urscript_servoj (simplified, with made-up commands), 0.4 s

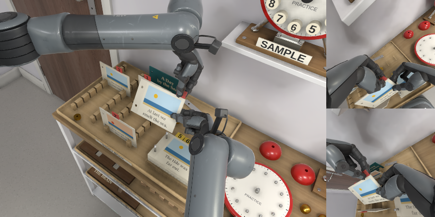R joints 26 42 -22 101 86 -53 68, 612 -81 194, -18 96 -22, 87 4 -49, 0, tips 16 40 123, 24 54 124, 6 53 124, -13 40 60. L joints 88 14 -64 52 75 -92 60, 649 -63 248, -49 -5 -87, -87 -10 49, 0, tips 16 -38 123, 24 -55 125, 6 -55 124, -14 -43 56. Torso joints 638. Base. Camera 252 -340 727, 50 43 -75, 67 -74 2
right: servoj([0.4453, 0.7397, -0.3867, 1.7633, 1.4931, -0.9307, 1.1831])
right: rq_move(255)
right: set_thumb([0.016, 0.040, 0.123])
right: set_index([0.024, 0.054, 0.124])
right: set_middle([0.006, 0.053, 0.124])
right: set_ring([-0.013, 0.040, 0.060])
left: servoj([1.5427, 0.2425, -1.1128, 0.9059, 1.3170, -1.6047, 1.0470])
left: rq_move(254)
left: set_thumb([0.016, -0.038, 0.123])
left: set_index([0.024, -0.055, 0.125])
left: set_middle([0.006, -0.055, 0.124])
left: set_ring([-0.014, -0.043, 0.056])
set_torso([0.638])
set_base([0.000, 0.000, 0.0000])

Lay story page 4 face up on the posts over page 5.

right: servoj([0.4526, 0.7635, -0.4042, 1.7718, 1.4924, -0.9307, 1.2212])
right: rq_move(254)
right: set_thumb([0.021, 0.071, 0.108])
right: set_index([0.023, 0.039, 0.117])
right: set_middle([0.006, 0.037, 0.115])
right: set_ring([-0.013, 0.041, 0.058])
left: servoj([1.5624, 0.2803, -1.1008, 0.9046, 1.3082, -1.6079, 1.0131])
left: rq_move(234)
left: set_thumb([0.016, -0.035, 0.123])
left: set_index([0.024, -0.059, 0.125])
left: set_middle([0.006, -0.059, 0.124])
left: set_ring([-0.013, -0.043, 0.056])
